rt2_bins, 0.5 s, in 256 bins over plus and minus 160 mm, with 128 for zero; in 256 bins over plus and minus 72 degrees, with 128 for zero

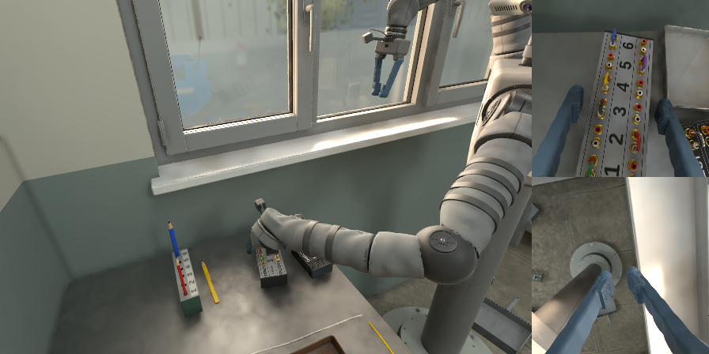R 389 26 1213, 9 13 -99, 85 -53 1, 18. L 556 485 818, 45 -47 -76, -72 -69 0, 95. Camera 137 1042 1428, 52 -71 -47, -82 -57 -5

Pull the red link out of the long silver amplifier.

0 128 128 128 128 128 128 218 128 128 123 128 128 128 141
